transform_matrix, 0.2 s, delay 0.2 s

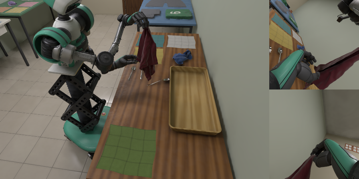R 530 -22 1267, 66 -66 -37, 26 -27 93, 0, tips 15 45 122, 20 55 125, 4 53 123, -13 50 122, -28 52 109. L 448 17 1014, 97 -21 14, -21 -98 0, 36, tips 15 -22 124, 21 -73 125, 4 -73 125, -13 -73 122, -28 -75 109. Base. Camera 626 -1031 1680, -13 74 -66, 99 15 -3
right matrix: 0.707 0.261 0.657 0.530 0.707 -0.265 -0.655 -0.022 0.003 0.928 -0.372 1.267; gripper: 0.000; thumb: 0.015 0.045 0.122; index: 0.020 0.055 0.125; middle: 0.004 0.053 0.123; ring: -0.013 0.050 0.122; little: -0.028 0.052 0.109
left matrix: -0.133 -0.208 0.969 0.448 0.024 -0.978 -0.206 0.017 0.991 -0.004 0.135 1.014; gripper: 0.036; thumb: 0.015 -0.022 0.124; index: 0.021 -0.073 0.125; middle: 0.004 -0.073 0.125; ring: -0.013 -0.073 0.122; little: -0.028 -0.075 0.109
base: 0.000 0.000 0.000

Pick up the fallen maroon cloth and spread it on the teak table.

right matrix: 0.707 0.261 0.657 0.530 0.707 -0.266 -0.655 -0.022 0.003 0.928 -0.373 1.267; thumb: 0.018 0.065 0.112; index: 0.020 0.041 0.119; middle: 0.004 0.049 0.121; little: -0.028 0.053 0.109
left matrix: -0.132 -0.209 0.969 0.478 0.023 -0.978 -0.208 0.015 0.991 -0.005 0.133 1.017; gripper: 0.030; thumb: 0.015 -0.023 0.124; index: 0.021 -0.071 0.125; ring: -0.013 -0.072 0.122; little: -0.028 -0.073 0.109
